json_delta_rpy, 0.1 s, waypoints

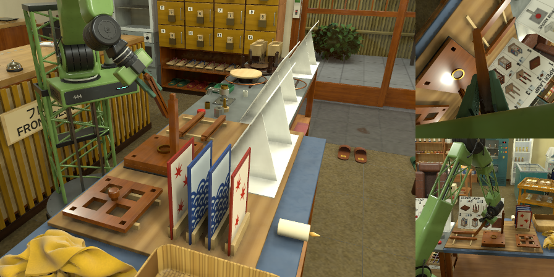R 698 27 203, 29 55 -79, -11 84 54, 19. Base. Camera 1645 -513 566, -71 56 -43, 61 79 1

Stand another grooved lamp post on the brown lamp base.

{"arm": {"position": {"x": 21.4, "y": -47.9, "z": 14.0}, "rotation": {"roll": -14.0, "pitch": -13.5, "yaw": 11.8}, "grip": 0.09}, "base": {"forward": -0.1, "left": 0.3, "turn_left": 0.0}}
